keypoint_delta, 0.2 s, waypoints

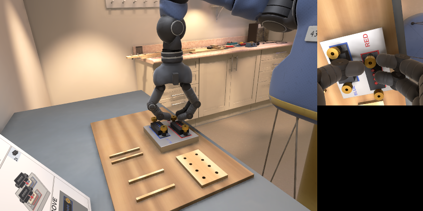R 31 262 562, -1 100 1, 99 1 12, 16, tips 0 -20 158, 15 19 160, -15 18 160. Camera 319, -2 36 93, 100 6 0

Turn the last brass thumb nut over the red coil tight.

R503500501508501488491500511t500500500i500500500m500500500
